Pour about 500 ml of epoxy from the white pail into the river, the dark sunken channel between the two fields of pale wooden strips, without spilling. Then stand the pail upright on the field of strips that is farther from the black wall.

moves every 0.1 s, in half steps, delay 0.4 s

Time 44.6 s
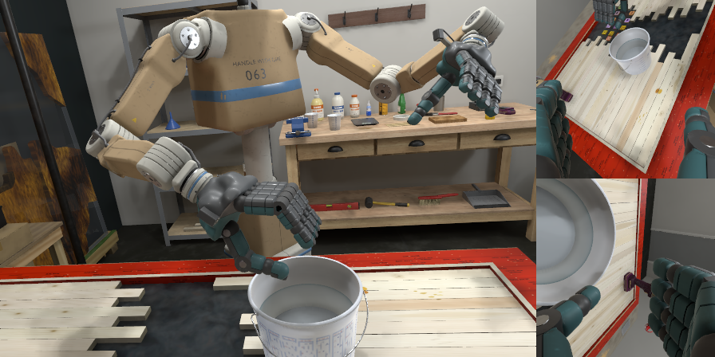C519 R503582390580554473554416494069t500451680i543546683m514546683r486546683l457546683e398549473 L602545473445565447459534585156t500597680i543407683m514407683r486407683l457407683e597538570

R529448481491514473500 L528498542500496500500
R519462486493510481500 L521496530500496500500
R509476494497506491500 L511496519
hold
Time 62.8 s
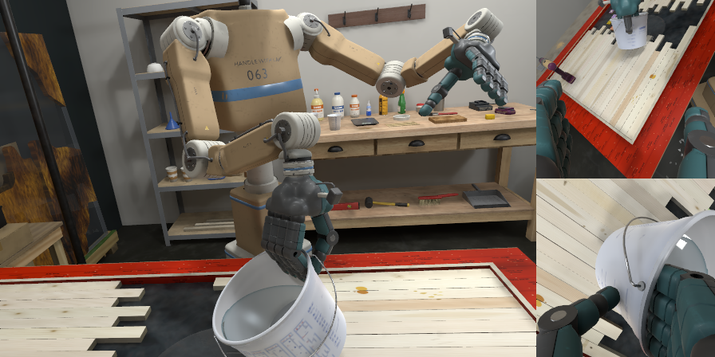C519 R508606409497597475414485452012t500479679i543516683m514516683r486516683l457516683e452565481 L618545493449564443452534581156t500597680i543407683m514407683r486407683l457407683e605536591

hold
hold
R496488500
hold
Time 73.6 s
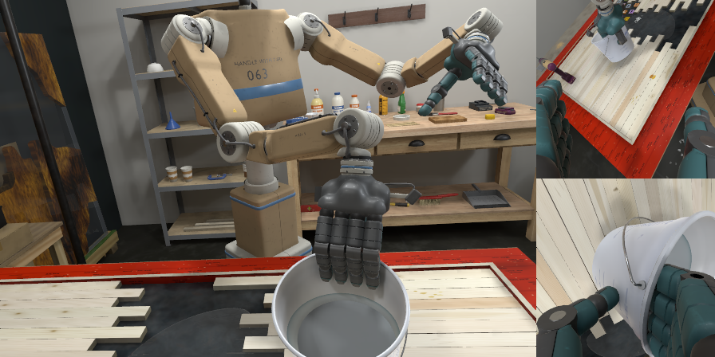C519 R528605401485594469463466414013t500478679i543517683m514517683r486517683l457517683e476554478 L617544493449564443452534581156t500597680i543407683m514407683r486407683l457407683e605536592

R503504514485500505500
R504502517482500505500
R507502522478500507500
R508504524475502510500
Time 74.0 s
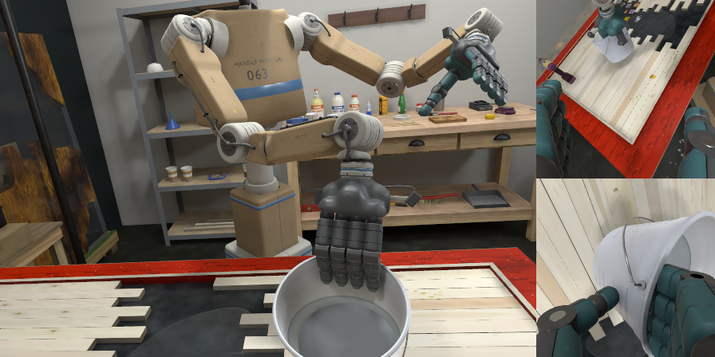C519 R529607402486594468463465414013t500478679i543517683m514517683r486517683l457517683e476555479 L618544492449564443452534581156t500597680i543407683m514407683r486407683l457407683e605536592

R509506527474502511500
R508510529474500511500
R509510527474500511500
R507512526474500511500
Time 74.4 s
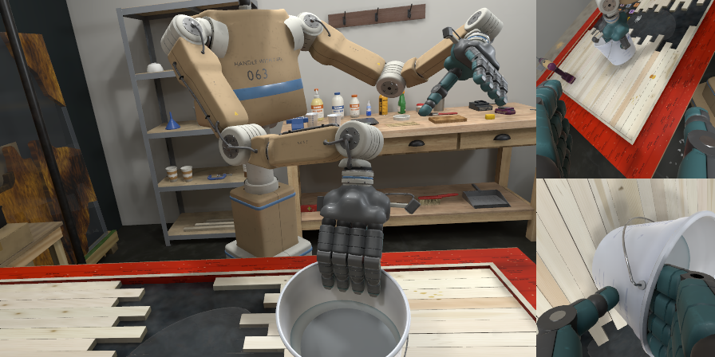C519 R530611404485592465463462415014t500478679i543517683m514517683r486517683l457517683e476557483 L617544492449564443452534581156t500597680i543407683m514407683r486407683l457407683e605536592

R505512522475500510500
R501510520477500509500
R501506517480500509500
R500504512483500508500
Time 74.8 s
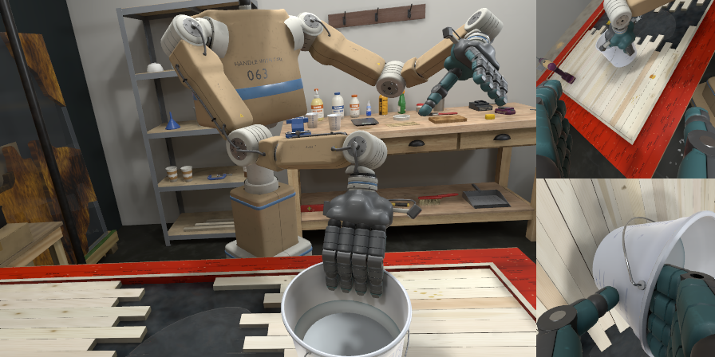C519 R532616409480587455465451421013t500478679i543517683m514517683r486517683l457517683e480560492 L618544493449564443452534581156t500597680i543407683m514407683r486407683l457407683e605536591

R497502508488500504500
R497498505
R495494504
hold
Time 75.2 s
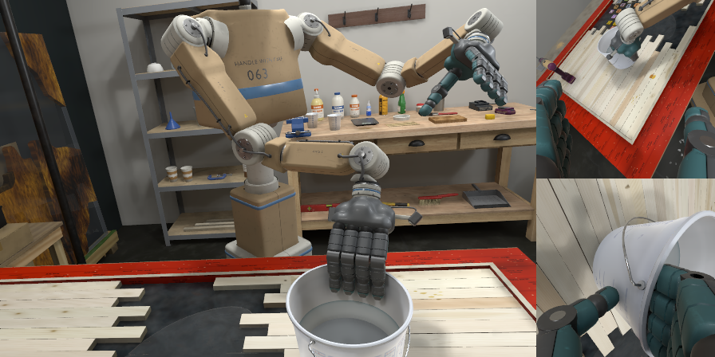C519 R534621413476581446467441426013t500478679i543516683m514516683r486516683l457516683e482562499 L618545493449564443452534581156t500597680i543407683m514407683r486407683l457407683e605536591

hold
hold
hold
R493492500
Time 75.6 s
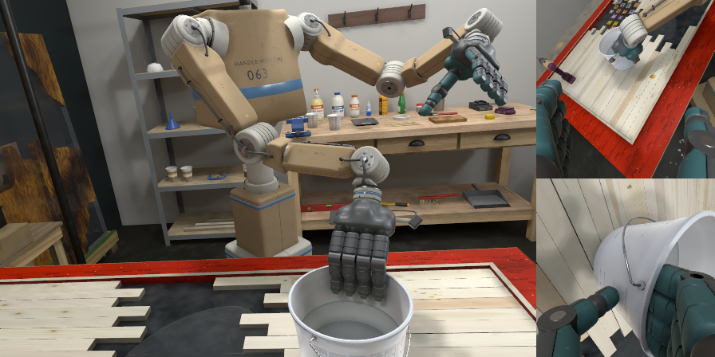C519 R535623414476579444468439428013t500478679i543516683m514516683r486516683l457516683e483562501 L618544493449564443452534581156t500597680i543407683m514407683r486407683l457407683e605536591

hold
hold
R493496500
R492508497508500498500t500519492i500493497m500493497r500493497l500493497
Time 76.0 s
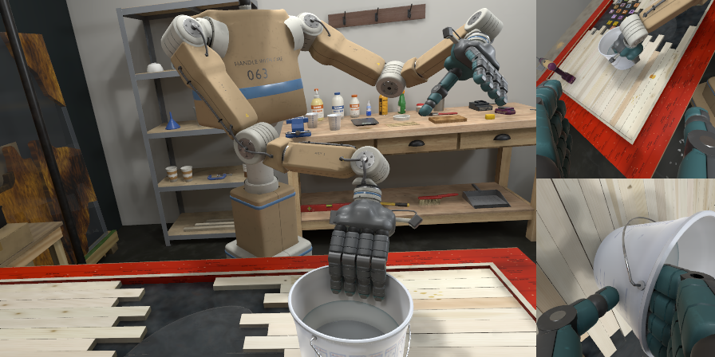C519 R535623414476579444468439428013t500478679i543516683m514516683r486516683l457516683e483562501 L618544493449564443452534581156t500597680i543407683m514407683r486407683l457407683e605536591

R492510497509500497500t500508498i500497499m500497499r500497499l500497499
Rt500499500i500501500m500501500r500501500l500501500
Rt500498500
Rt500498500i500502500m500502500r500502500l500502500
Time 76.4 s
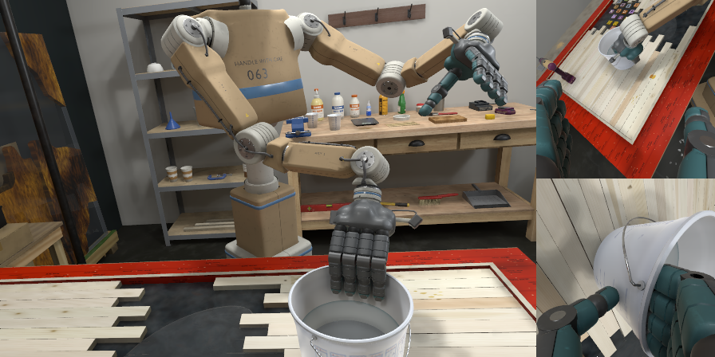C519 R535623414476579444468439428013t500478679i543516683m514516683r486516683l457516683e483562501 L618544493449564443452534581156t500597680i543407683m514407683r486407683l457407683e605536591

Rt500497500i500502500m500502500r500502500l500502500
Rt500495500i500505500m500505500r500505500l500505500
Rt500487501i500512500m500513500r500513500l500513500
Rt500480501i500520500m500517500r500517500l500517500
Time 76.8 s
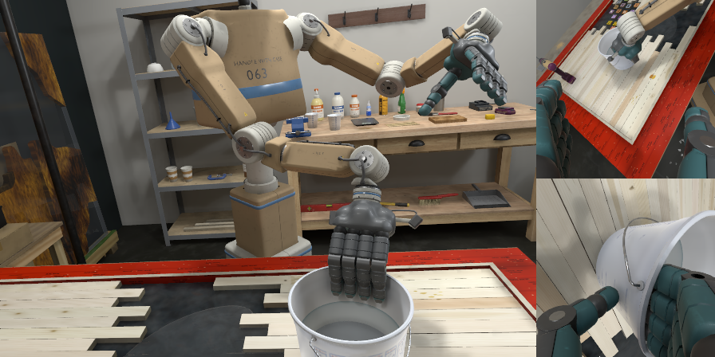C519 R535623413478582447466443426015t500477678i543518683m514518683r486518683l457518683e483561498 L618544493449564443452534581156t500597680i543407683m514407683r486407683l457407683e605536590

Rt500486501i500515500m500514500r500514500l500514500
Rt500493501i500508500
hold
Rt500498500i500503500m500503500r500503500l500503500
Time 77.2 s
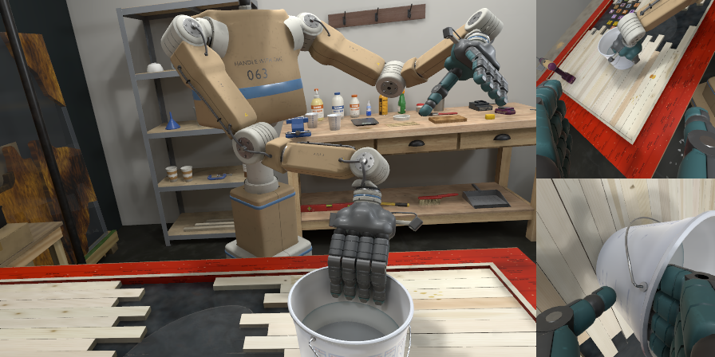C519 R535625413477582447467442426026t500472679i543523683m514523683r486523683l457523683e483561498 L618545493449564443452534581156t500597680i543407683m514407683r486407683l457407683e605536590

R497488505t500493500i500507500m500507500r500507500l500507500
R497474508503498499500t500498500i500502500m500502500r500502500l500502500
R500456512506496499500t500493500i500506500m500506500r500506500l500506500
R500440512507494497500t500497500i500502500m500502500r500502500l500502500
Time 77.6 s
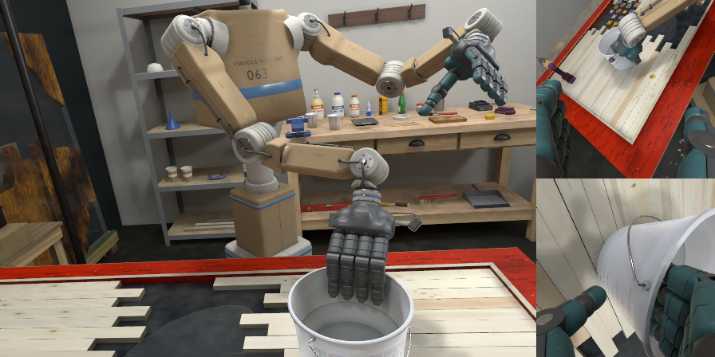C519 R534625414477582447467442425052t500460680i543537683m514537683r486537683l457537683e483561498 L618544493449564443452534581156t500597680i543407683m514407683r486407683l457407683e605536591

R499428509508494495500t500492500i500507500m500507500r500507500l500507500
R496424507509494497500t500498500i500502500m500502500r500502500l500502500
R492420505511494498500t500493500i500506500m500506500r500506500l500506500
R491418503511492498500t500498500i500501500m500501500r500501500l500501500
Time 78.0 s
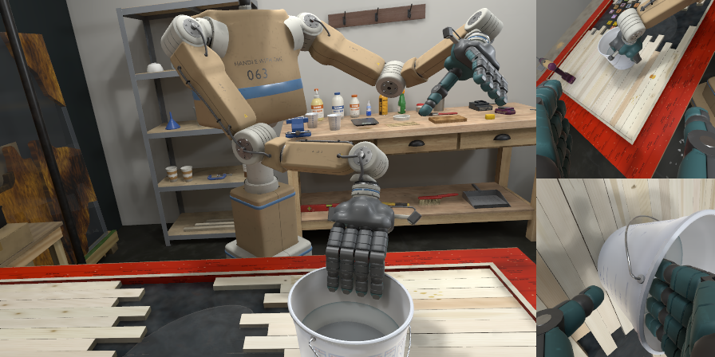C519 R535620415478583449468444424060t500456680i543542683m514542683r486542683l457542683e482562500 L618544493449564443452534581156t500597680i543407683m514407683r486407683l457407683e605536591

R487418501508492498500t500493500i500506500m500506500r500506500l500506500
R484420502508494498500t500488500i500511500m500511500r500511500l500511500
R483426504508496498500t500484500i500516500m500516500r500516500l500516500
R483434504508496498500t500481500i500518500m500518500r500518500l500518500
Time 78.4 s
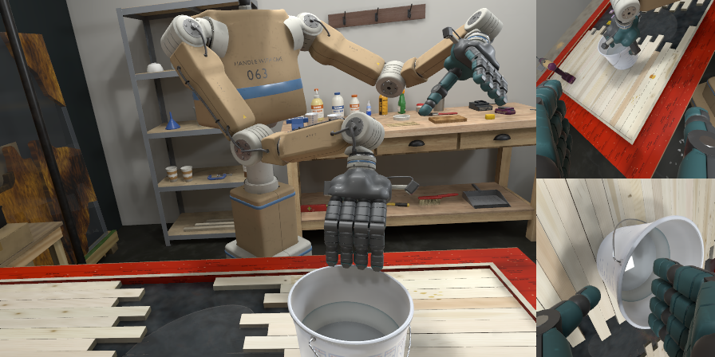C519 R534605417483587453470450419070t500451680i543546683m514546683r486546683l457546683e481563499 L618544493449564443452534581156t500597680i543407683m514407683r486407683l457407683e605536590

R485450505507496500500t500480500i500518500m500518500r500518500l500518500
R487462501506496499500t500479500i500515500m500515500r500515500l500515500
R492478502t500481500i500516500m500516500r500516500l500516500
Rt500479500i500519500m500519500r500519500l500519500
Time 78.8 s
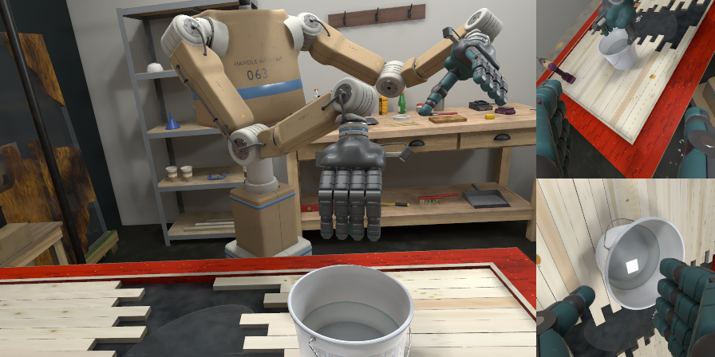C519 R532589418488590458473456414090t500442680i543557683m514557683r486557683l457557683e480561494 L618544493449564443452534581156t500597680i543407683m514407683r486407683l457407683e605536590

Ri500511501m500511501r500511501l500511501
Ri500505501m500505501r500505501l500505501
Rt500495500i500504500m500504500r500504500l500504500
hold
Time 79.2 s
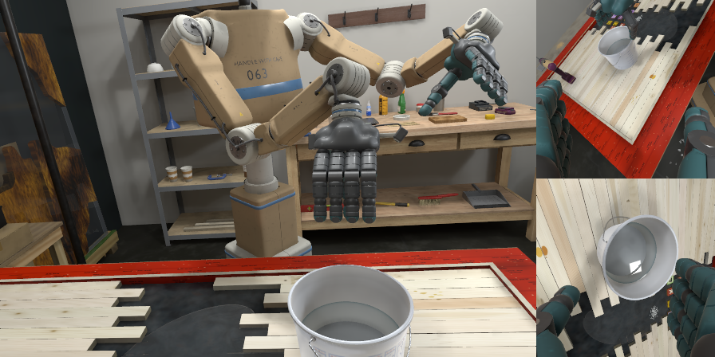C519 R530581418490592461475460412133t500420681i543578684m514578684r486578684l457578684e479559490 L618544493449564443452534581156t500597680i543407683m514407683r486407683l457407683e605536591

hold
hold
hold
hold
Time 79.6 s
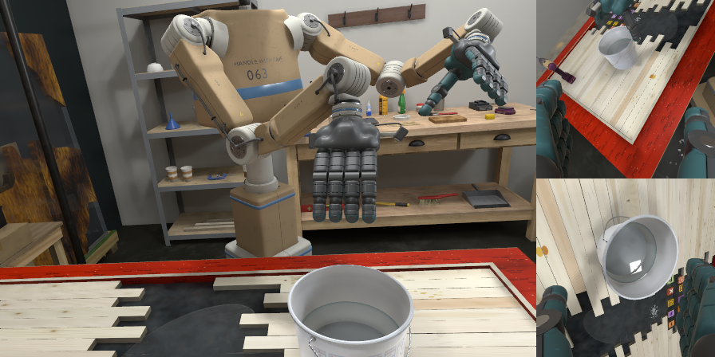C519 R531581419490591461475460412157t500404680i543590684m514590684r486590684l457590684e480559490 L618544493449564443452534581156t500597680i543407683m514407683r486407683l457407683e605536591

hold
hold
hold
hold
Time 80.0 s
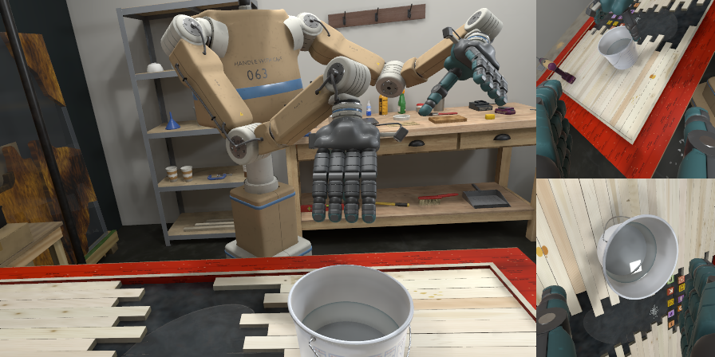C519 R530581418490591461475460412157t500403680i543593684m514593684r486593684l457593684e480559490 L618544493449564443452534581156t500597680i543407683m514407683r486407683l457407683e605536591

hold
hold
hold
hold
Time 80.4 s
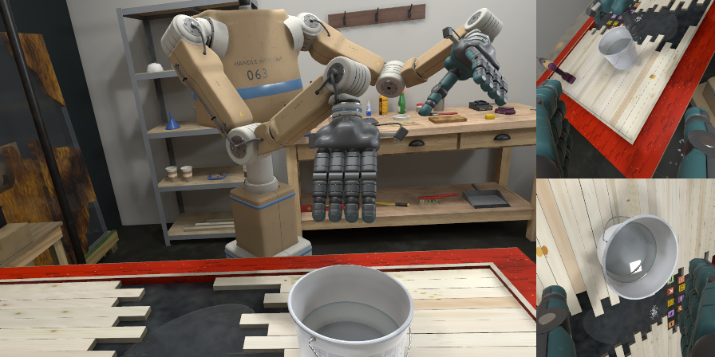C519 R530581418490591461475460412157t500403680i543593684m514593684r486593684l457593684e480559490 L618544493449564443452534581156t500597680i543407683m514407683r486407683l457407683e605536591

hold
hold
hold
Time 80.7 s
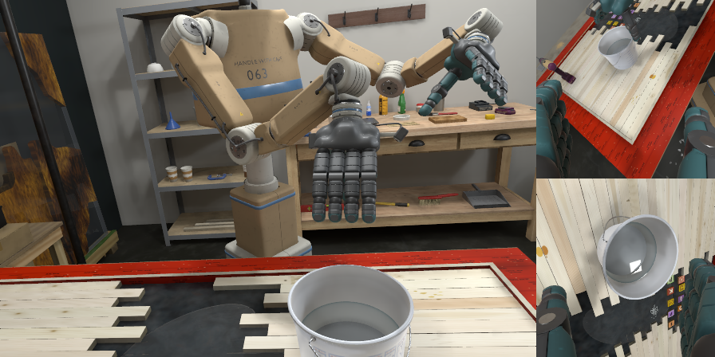C519 R530581418490591461475460412157t500403680i543593684m514593684r486593684l457593684e480559490 L618544493449564443452534581156t500597680i543407683m514407683r486407683l457407683e605536591

hold
hold
hold
hold
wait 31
done
